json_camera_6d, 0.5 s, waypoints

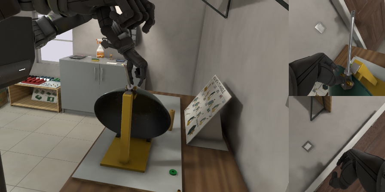R -7 -91 345, 57 80 18, 81 -50 -30, 11, tips 14 23 91, 14 56 92, 5 36 62, -8 34 55, -17 33 50. L -31 -47 768, -8 94 33, -90 -21 38, 7, tips 13 -26 105, 13 -54 105, 5 -36 63, -8 -34 55, -18 -33 50. Base. Camera 538, 8 -94 -33
{"right": {"position": [-0.007, -0.091, 0.345], "rotation": [0.153, -0.314, 0.937, 0.809, -0.505, -0.301], "gripper": 0.011, "thumb": [0.014, 0.023, 0.091], "index": [0.014, 0.056, 0.092], "middle": [0.005, 0.036, 0.062], "ring": [-0.008, 0.034, 0.055], "little": [-0.017, 0.033, 0.050]}, "left": {"position": [-0.031, -0.047, 0.768], "rotation": [-0.430, 0.269, -0.862, -0.899, -0.210, 0.384], "gripper": 0.007, "thumb": [0.013, -0.026, 0.105], "index": [0.013, -0.054, 0.105], "middle": [0.005, -0.036, 0.063], "ring": [-0.008, -0.034, 0.055], "little": [-0.018, -0.033, 0.050]}, "base": [0.000, 0.000, 0.000]}

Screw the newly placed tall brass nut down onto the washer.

{"right": {"position": [-0.007, -0.091, 0.345], "rotation": [0.153, -0.314, 0.937, 0.809, -0.505, -0.301], "gripper": 0.011, "thumb": [0.014, 0.023, 0.091], "index": [0.015, 0.055, 0.092], "middle": [0.005, 0.036, 0.062], "ring": [-0.008, 0.034, 0.055], "little": [-0.018, 0.033, 0.050]}, "left": {"position": [-0.033, -0.035, 0.773], "rotation": [-0.431, 0.269, -0.862, -0.899, -0.211, 0.384], "gripper": 0.006, "thumb": [0.013, -0.026, 0.105], "index": [0.012, -0.054, 0.105], "middle": [0.005, -0.036, 0.063], "ring": [-0.008, -0.034, 0.055], "little": [-0.018, -0.033, 0.050]}, "base": [0.000, 0.000, 0.000]}
